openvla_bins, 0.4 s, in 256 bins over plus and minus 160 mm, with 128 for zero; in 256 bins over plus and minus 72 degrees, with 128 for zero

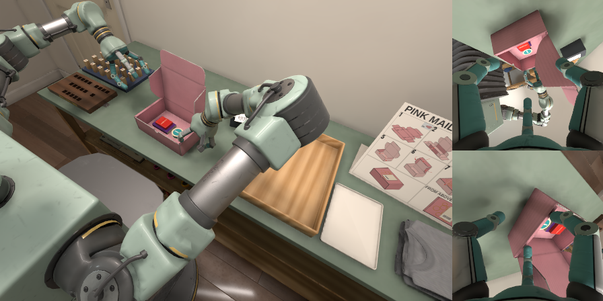R -117 -51 780, -43 32 84, -71 -70 -10, 84, tips 0 -50 146, 43 25 147, -43 25 147. L -346 -279 796, 53 77 34, 49 -61 62, 103, tips 0 59 147, 51 -29 147, -51 -30 147. Base. Camera 680, 7 -59 -80

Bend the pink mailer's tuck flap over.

128 128 128 128 128 128 155 128 128 128 128 128 128 128 128 128 141 89 128 153 104 159 185 128 128 128 128 128 128 128 128 128 128 128 128
